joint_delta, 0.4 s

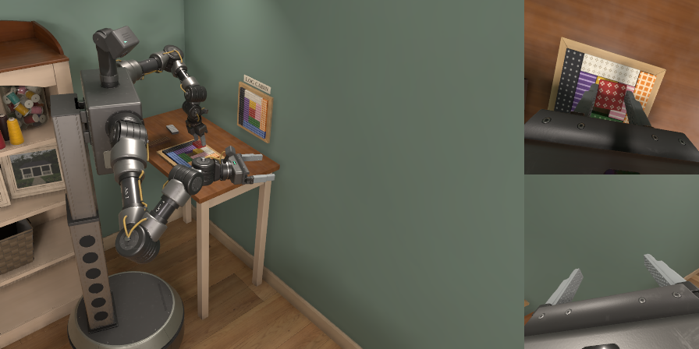R joints -20 60 49 143 -44 -37 -83, 469 -483 423, 100 -5 -7, -5 -100 -3, 110. L joints 92 40 -119 118 -72 -27 10, 472 325 86, 23 17 -96, 40 -91 -6, 48. Torso joints 843. Base. Camera -68 -1647 1224, 35 76 -54, 93 -37 7

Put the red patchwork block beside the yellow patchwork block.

R500498499499501500496500 L472499467556508452514487 T501 B500500500
